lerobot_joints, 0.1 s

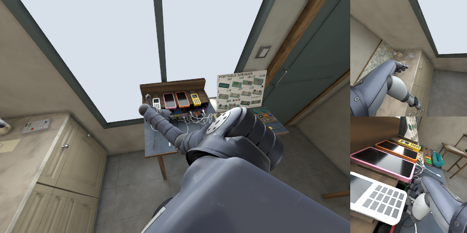R joints 23 12 3 68 -34 -101 129, 503 -471 79, 22 -27 -94, -71 -70 4, 0, tips 17 36 106, 22 57 109, 6 45 62, -10 43 56, -22 42 51. L joints 84 15 -50 88 45 -108 51, 607 61 520, 0 0 -100, -100 0 0, 96, tips 15 12 123, 21 -106 124, 4 -106 125, -13 -107 122, -28 -104 102. Torso joints 909. Base. Head -53 50. Camera 96 -61 756, 39 -51 -76, -79 -61 0
{"right_j1.pos": 23.4, "right_j2.pos": 11.5, "right_j3.pos": 3.3, "right_j4.pos": 67.7, "right_j5.pos": -33.7, "right_j6.pos": -101.1, "right_j7.pos": 129.5, "right_grip.pos": 0, "right_thumb_x.pos": 16.9, "right_thumb_y.pos": 35.6, "right_thumb_z.pos": 105.6, "right_index_x.pos": 21.9, "right_index_y.pos": 56.6, "right_index_z.pos": 109.0, "right_middle_x.pos": 6.4, "right_middle_y.pos": 44.8, "right_middle_z.pos": 62.3, "right_ring_x.pos": -10.3, "right_ring_y.pos": 42.7, "right_ring_z.pos": 55.9, "right_little_x.pos": -22.3, "right_little_y.pos": 42.1, "right_little_z.pos": 51.3, "left_j1.pos": 84.1, "left_j2.pos": 15.3, "left_j3.pos": -50.4, "left_j4.pos": 88.2, "left_j5.pos": 45.5, "left_j6.pos": -108.0, "left_j7.pos": 50.6, "left_grip.pos": 100, "left_thumb_x.pos": 15.1, "left_thumb_y.pos": 12.0, "left_thumb_z.pos": 123.1, "left_index_x.pos": 21.1, "left_index_y.pos": -105.6, "left_index_z.pos": 124.2, "left_middle_x.pos": 4.0, "left_middle_y.pos": -106.2, "left_middle_z.pos": 125.3, "left_ring_x.pos": -12.5, "left_ring_y.pos": -106.9, "left_ring_z.pos": 121.5, "left_little_x.pos": -28.1, "left_little_y.pos": -104.4, "left_little_z.pos": 102.2, "t1.pos": 908.7, "forward.pos": 0.0, "left.pos": 0.0, "turn_left.pos": 0.0, "pan.pos": -52.6, "tilt.pos": 49.7}

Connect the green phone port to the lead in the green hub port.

{"right_j1.pos": 23.1, "right_j2.pos": 11.4, "right_j3.pos": 3.2, "right_j4.pos": 68.6, "right_j5.pos": -33.8, "right_j6.pos": -101.5, "right_j7.pos": 129.2, "right_grip.pos": 5, "right_thumb_x.pos": 16.9, "right_thumb_y.pos": 32.6, "right_thumb_z.pos": 105.6, "right_index_x.pos": 19.0, "right_index_y.pos": 60.6, "right_index_z.pos": 109.0, "right_middle_x.pos": 6.4, "right_middle_y.pos": 44.8, "right_middle_z.pos": 62.2, "right_ring_x.pos": -10.4, "right_ring_y.pos": 42.9, "right_ring_z.pos": 55.5, "right_little_x.pos": -21.9, "right_little_y.pos": 42.0, "right_little_z.pos": 51.5, "left_j1.pos": 84.0, "left_j2.pos": 15.4, "left_j3.pos": -50.3, "left_j4.pos": 88.4, "left_j5.pos": 45.5, "left_j6.pos": -108.0, "left_j7.pos": 50.6, "left_grip.pos": 100, "left_thumb_x.pos": 15.0, "left_thumb_y.pos": 12.0, "left_thumb_z.pos": 123.1, "left_index_x.pos": 21.1, "left_index_y.pos": -105.6, "left_index_z.pos": 124.2, "left_middle_x.pos": 4.0, "left_middle_y.pos": -106.2, "left_middle_z.pos": 125.3, "left_ring_x.pos": -12.6, "left_ring_y.pos": -106.9, "left_ring_z.pos": 121.5, "left_little_x.pos": -28.2, "left_little_y.pos": -104.4, "left_little_z.pos": 102.2, "t1.pos": 908.7, "forward.pos": 0.2, "left.pos": -0.1, "turn_left.pos": 0.0, "pan.pos": -52.5, "tilt.pos": 49.7}
